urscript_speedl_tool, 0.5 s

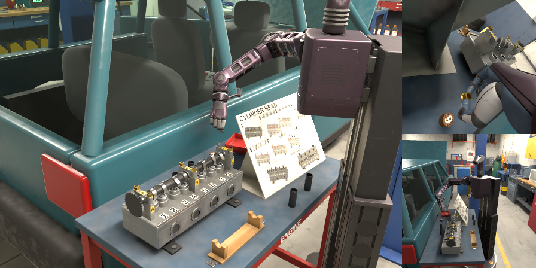R 92 628 1412, 0 100 0, -8 0 -100, 4, tips 15 25 90, 16 47 92, 5 37 56, -8 35 50, -18 34 45. Base. Camera 1559, 1 41 91, 100 -2 0

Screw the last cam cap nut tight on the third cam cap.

speedl(in_tool([-0.007, 0.188, -0.081, -0.01, 0.00, -0.53]), a=5)
rq_move(255)
set_thumb([0.000, 0.000, 0.000])
set_index([0.000, 0.000, 0.000])
set_middle([0.000, 0.000, 0.000])
set_ring([0.000, 0.000, 0.000])
set_little([0.000, 0.000, 0.000])
set_base([0.000, 0.000, 0.000])
